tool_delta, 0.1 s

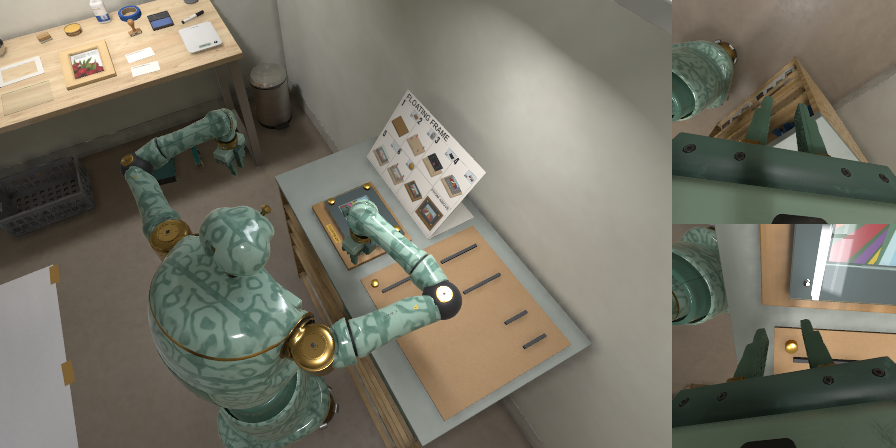R 48 1108 605, -1 100 -1, 73 2 69, 40. L -364 1076 935, 1 100 0, 44 -1 90, 28. Base. Camera 1201, -2 84 55, 100 2 0

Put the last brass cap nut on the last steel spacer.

R499501500500500500500 L499500500500500500500 B513522440
